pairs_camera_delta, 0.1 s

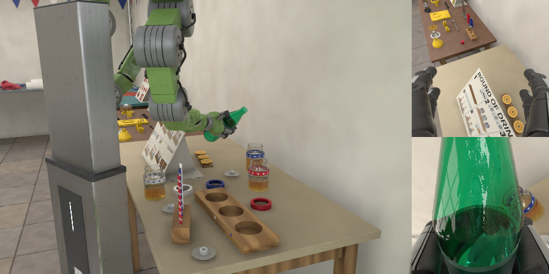R 102 -45 1475, 64 6 77, 33 88 -34, 0, tips 18 -8 143, 18 3 140, -18 6 142, -18 -4 142. L -202 -297 1654, 10 43 90, 99 1 -12, 126, tips 18 74 147, 18 -74 147, -18 -74 147, -18 74 147. Base. Camera 543, -1 -97 -25

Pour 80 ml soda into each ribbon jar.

R: position x=+2 y=+19 z=-13 rotation rx=-2.9 ry=+5.0 rz=-5.0 thumb thumb_x=+0 thumb_y=+16 thumb_z=-8 index index_x=+0 index_y=-18 index_z=-10 middle middle_x=+0 middle_y=-25 middle_z=-14 ring ring_x=+0 ring_y=+25 ring_z=-14 | L: position x=-1 y=+0 z=-1 | base forward=+0 left=+0 turn_left=+0.0
